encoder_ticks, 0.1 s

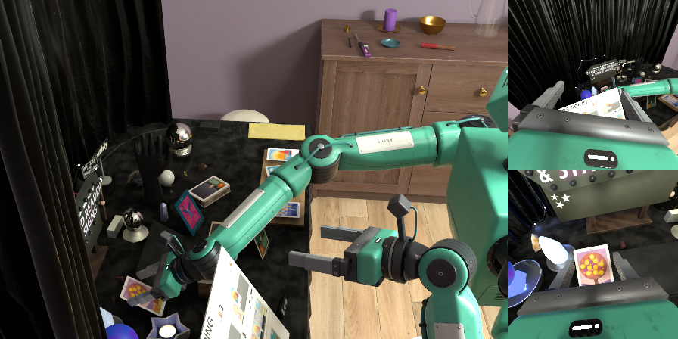R joints 88 -8 -113 44 -138 48 86, 884 84 812, 85 -1 -53, -1 -100 0, 75. L joints 51 62 7 132 -104 80 10, 492 338 1215, 90 -38 -22, -43 -86 -28, 110. Torso joints 494. Base. Camera 532 1035 1857, 6 -81 -58, -100 -8 0
3048,1958,757,2554,482,2593,3022,75,2629,2749,2123,3549,862,2959,2159,110,494,0,0,2048

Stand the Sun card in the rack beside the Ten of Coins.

3049,1960,757,2557,482,2594,3023,75,2629,2749,2124,3549,862,2959,2158,110,494,0,0,2048
